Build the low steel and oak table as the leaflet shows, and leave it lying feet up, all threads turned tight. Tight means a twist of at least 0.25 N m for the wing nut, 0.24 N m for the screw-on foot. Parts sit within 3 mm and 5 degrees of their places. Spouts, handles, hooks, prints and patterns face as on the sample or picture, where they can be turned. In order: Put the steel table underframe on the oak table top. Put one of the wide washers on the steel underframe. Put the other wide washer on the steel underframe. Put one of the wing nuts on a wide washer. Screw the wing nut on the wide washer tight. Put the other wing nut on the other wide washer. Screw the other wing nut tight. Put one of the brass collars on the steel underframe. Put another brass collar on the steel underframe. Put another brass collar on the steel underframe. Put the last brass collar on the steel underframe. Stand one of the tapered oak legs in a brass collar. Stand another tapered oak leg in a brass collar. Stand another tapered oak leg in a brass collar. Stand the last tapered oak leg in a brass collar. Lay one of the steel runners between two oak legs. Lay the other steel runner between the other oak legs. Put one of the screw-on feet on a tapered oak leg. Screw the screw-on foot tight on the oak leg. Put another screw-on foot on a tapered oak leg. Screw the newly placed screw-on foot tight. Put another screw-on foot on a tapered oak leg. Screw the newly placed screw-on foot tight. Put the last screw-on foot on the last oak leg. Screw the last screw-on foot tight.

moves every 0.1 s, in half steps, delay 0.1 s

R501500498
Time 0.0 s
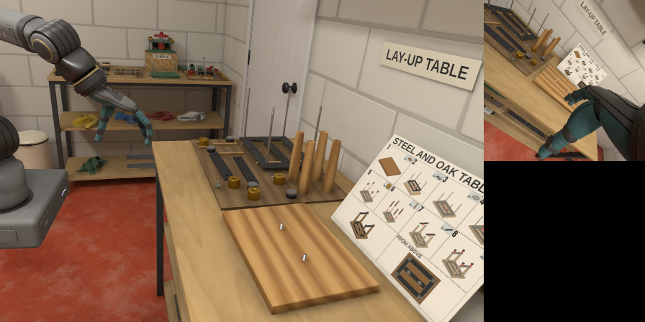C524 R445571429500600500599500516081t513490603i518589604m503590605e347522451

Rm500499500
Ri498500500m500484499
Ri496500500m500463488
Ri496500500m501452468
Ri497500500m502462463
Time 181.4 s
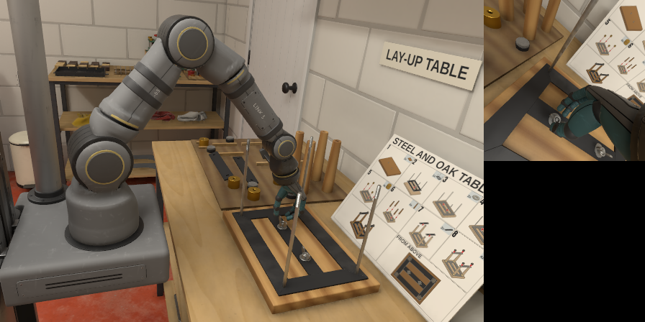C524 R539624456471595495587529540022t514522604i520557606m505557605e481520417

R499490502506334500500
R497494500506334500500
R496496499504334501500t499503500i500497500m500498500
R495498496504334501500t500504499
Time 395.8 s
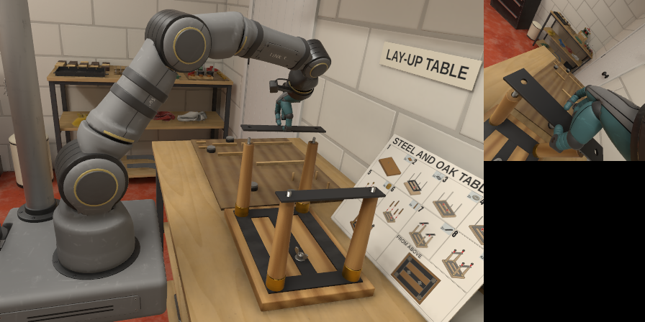C524 R533573474501600497482503598019t512517592i515559593m505538553e476517406

hold
R501510498500496500500
R501522498501492498500
R501530498500492497500t503519491
R501530498
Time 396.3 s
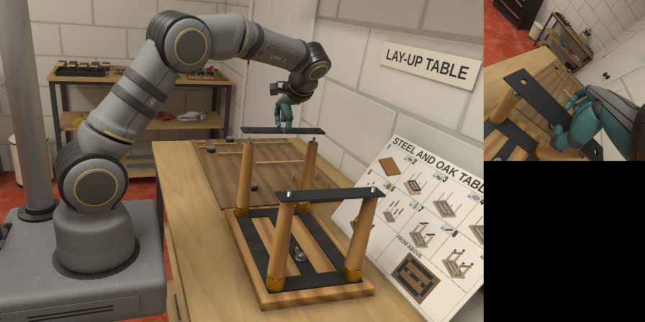C524 R533575474501600497479503598019t512517592i515559593m505538553e477517406

R501526498
R501524498500498500500
R500522497
R500526497
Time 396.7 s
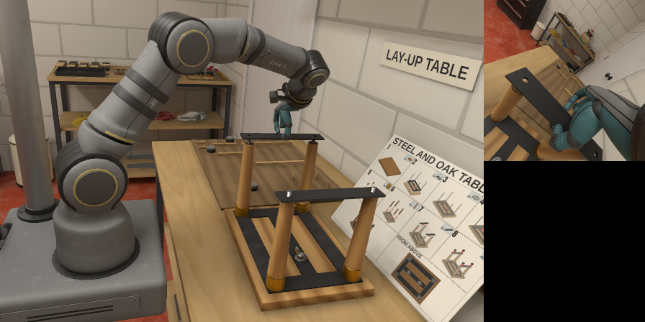C524 R533578474502600497478503597019t513517592i514560592m505538553e478518406

R501528498
hold
hold
hold
R500512500
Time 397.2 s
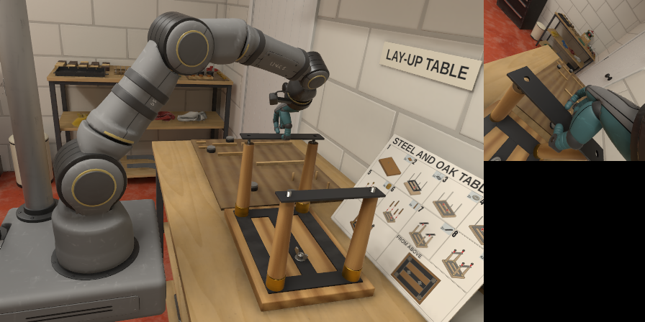C524 R533579473503600498478503597020t513517590i514561591m505538553e478518406

R500500500
R500488500t502518494
R500478500
R501466498
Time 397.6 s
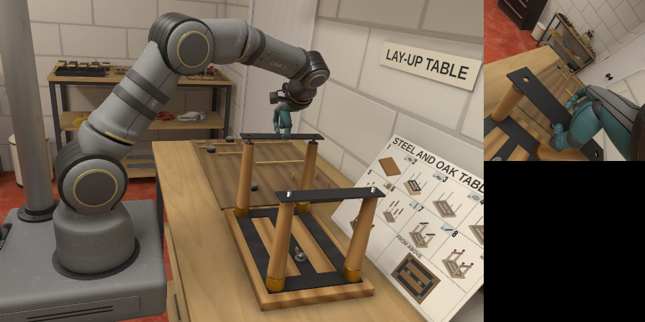C524 R533578474502600497478504597019t514517591i514560592m505538553e478518406

R500458497
R500458497
R500464497
R501474498
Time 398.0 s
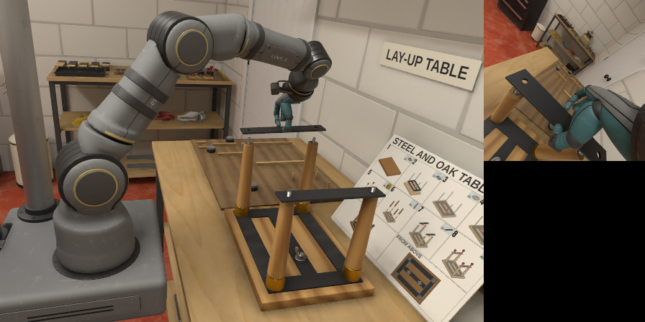C524 R533572474502600497478504597019t514516592i514559592m505538553e477517406

hold
hold
hold
hold
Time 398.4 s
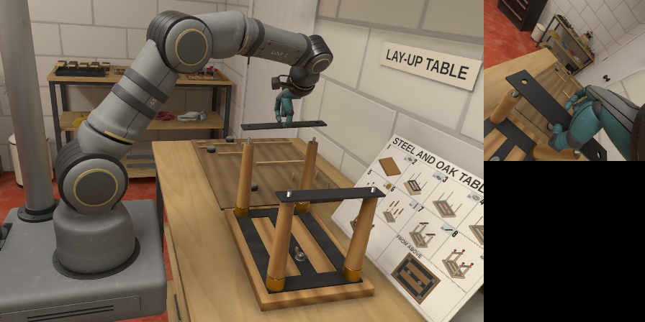C524 R533571474502600497478504597019t514516592i514559592m505538553e477517406

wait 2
R501502498502498504500
R503506497501494508500
R503508497501492511500
R503508497501490511500
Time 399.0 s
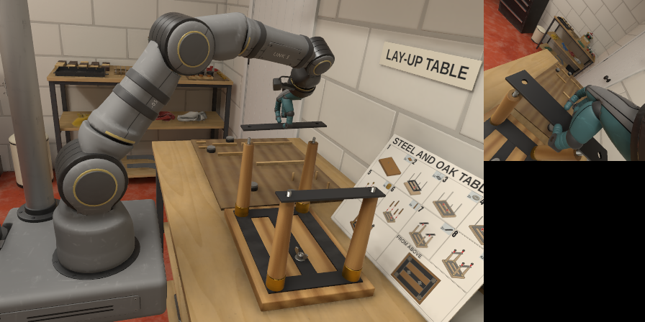C524 R533572474498600497475503597019t514516592i514559592m505538553e479519406

R503506497501494508500
R501502498500496506500
hold
hold
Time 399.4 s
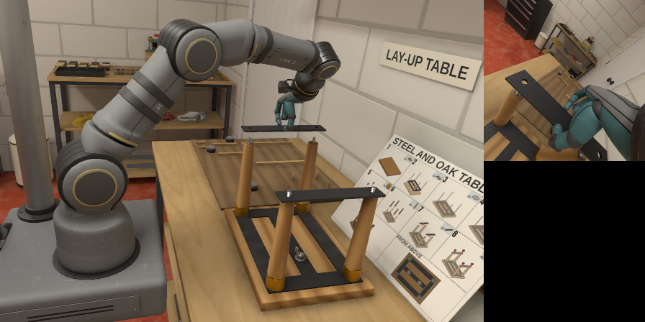C524 R533573474495600497472501596019t514516592i514559592m505538553e481521407

Rt501519491i503481490
hold
hold
R500510497
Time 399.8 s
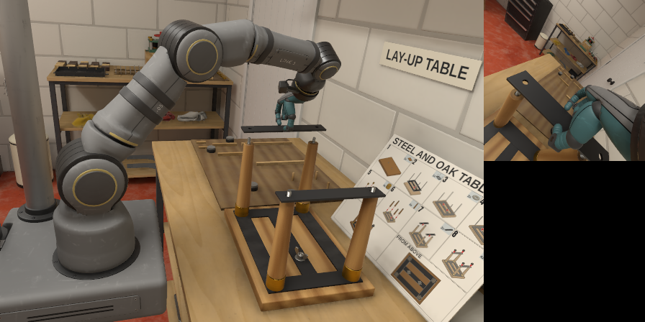C524 R533573474494600497472501596019t514516592i514560592m505538553e481521407

R501522498
R501530498
R498530499
R498526499
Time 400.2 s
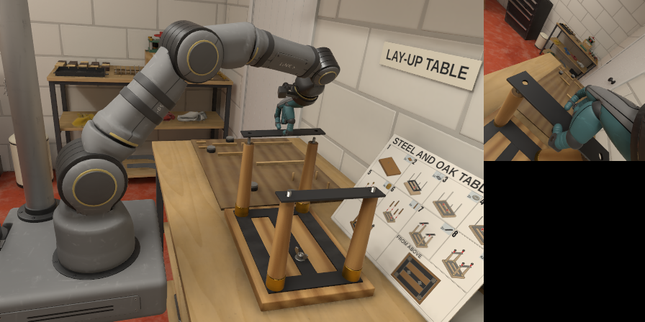C524 R533577474494600497472501596019t514517592i514560592m505538553e482521407

R500524497
R500524497
R501522498
hold
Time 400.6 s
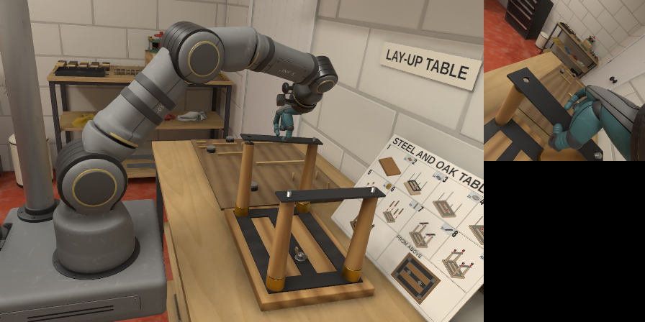C524 R533581474494600497472501596019t514517592i514560593m505538553e482521407

hold
hold
R500502497t500515494i502485493
Rt500505498i501494498
Rt500499500i500501500
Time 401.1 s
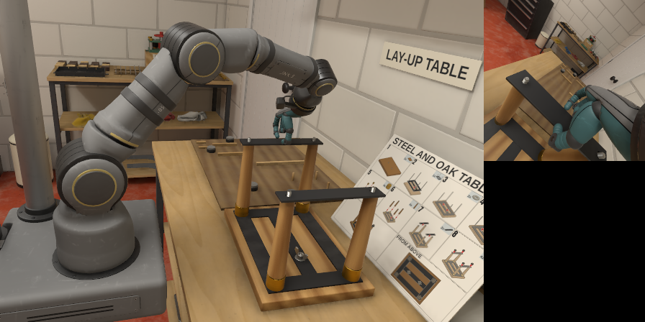C524 R533582474495600497472501596019t513517592i514560593m505538553e482521407

R501502498t500498500
Rt500497500i500502500
Rt500497500i500503500
R501500498t499495500i499507500m500500501
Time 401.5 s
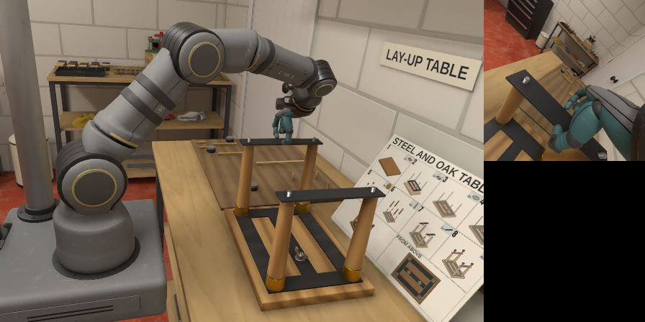C524 R533582474495600497472501596023t513514591i514562593m505538553e482522407

Ri499507499m500499505
Rt499497499i499505499m500500505
Rm500500505
R501496498t500500499i500500499m500500505
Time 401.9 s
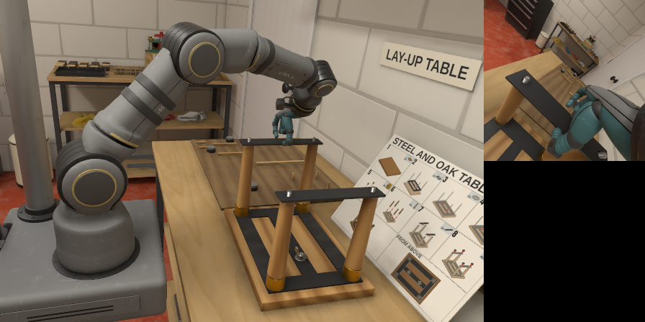C524 R533582474495600497472501596029t513511591i513568592m505537558e482522407

R501486498
R501472498m500500503
R501456498
R498444499m500500501
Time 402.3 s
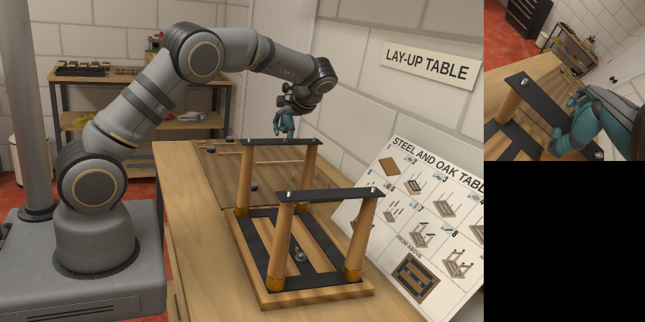C524 R533579474495600497472501596029t513511590i513568591m505537562e482521407

R498446499
R498454499
hold
R501484498
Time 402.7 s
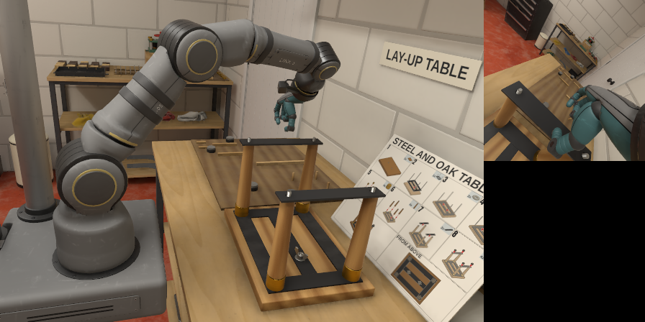C524 R533572474495600497472501596029t513511590i513568591m505537562e481521407

hold
hold
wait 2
Rt501499503i500502505m500500504
Rt503493509i501509511m499504519
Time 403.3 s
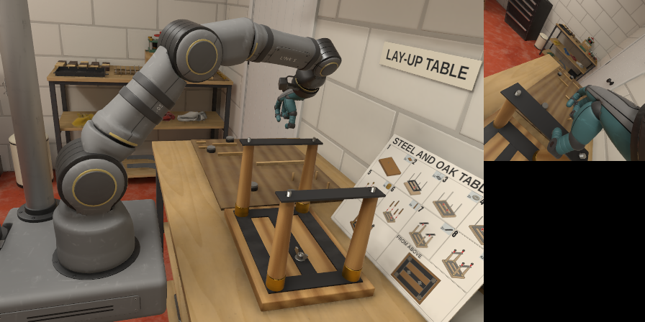C524 R533571474495600497472501596029t513511591i513568592m505537563e481521407

Rt500486513i502517513m499523537
Rt499482510i504518508m499544538
Rt499486505i505511503m500545525
Ri505504500m502534508
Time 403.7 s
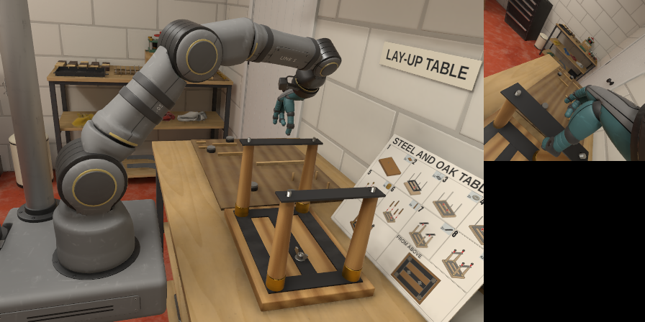C524 R533571474495600497472501596074t513493604i516589604m504572605e481521407

Rt500496499m501518500
hold
Ri501500500
hold
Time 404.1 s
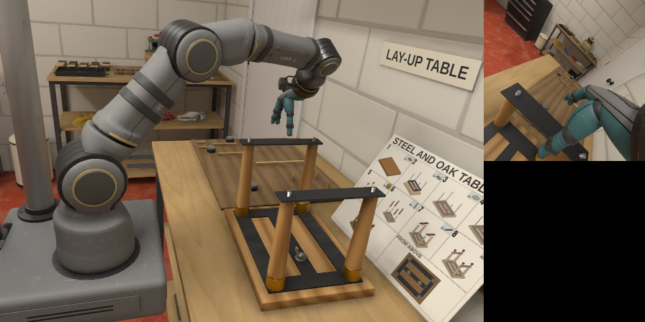C524 R533571474495600497472501596081t513489603i520588605m505590605e481521407

hold
R498498499500502500500t499502501i500499500m500499500
R484496500500512500500t499512502i500494501m500493501
R469492500500524500500t500517501i500489500m500488500
R452490501501538498500i500491500m500488500
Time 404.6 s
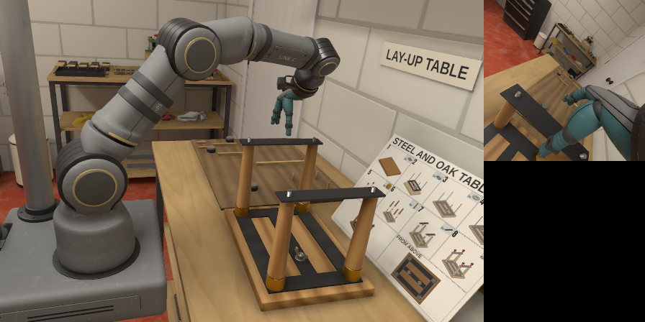C524 R531571474494600497477502597071t513498605i520581607m505584605e479519406

R441488502501546498500t500510500m500489500
R435488503501550498500t500504500i500493499m500490500
R435488503501552498500t500504500i500498499m500495500
R437490507503552497500i500497500m500495500
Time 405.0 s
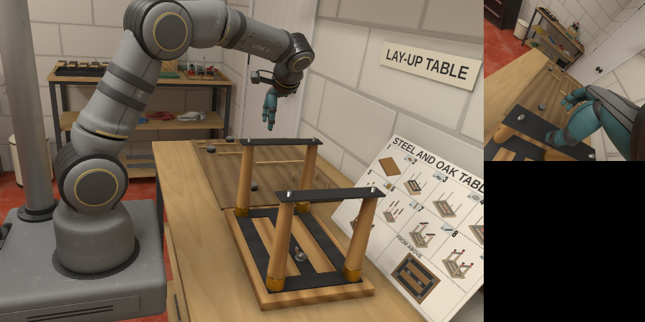C524 R522569475495600499503501600051t513508605i520572605m505571605e466511401

R438492508503552497500m500499500
R440494512503552497500t500505500i500497500m500497500
R443496515501552498500t499500500i500498500m500499500
R448500519501552498500t500502500i500499500m500498500
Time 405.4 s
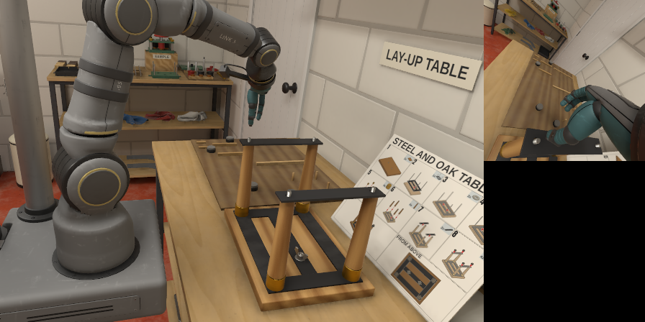C524 R512568476496600501531500595046t513511604i520570605m505569605e454507396

R451504524501552498500t500498500i500499500m501500500
R459512531500552497500
R468520541500552497500
R485534555500552497500
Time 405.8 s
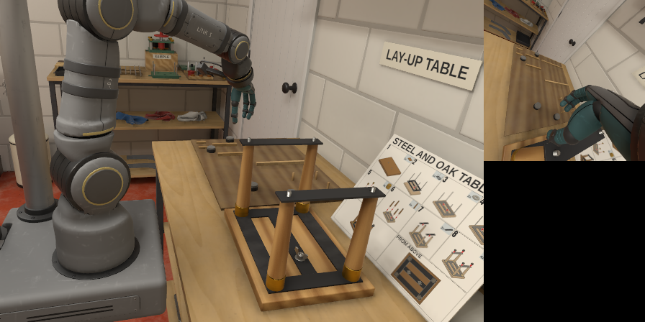C524 R505570481498600501556500583047t513510604i520570605m506569605e449506394

R500552568503550497500
R517576577503548497500
R530596580503546497500
R538614576501542498500
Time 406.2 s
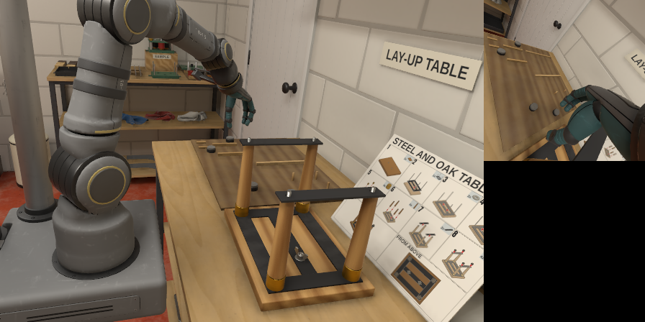C524 R506580492500600502576499566047t513510604i520570605m506569605e456509404

R542622572500540497500
R545628564500538497500
R546632560501536496500
R547634556501534496500
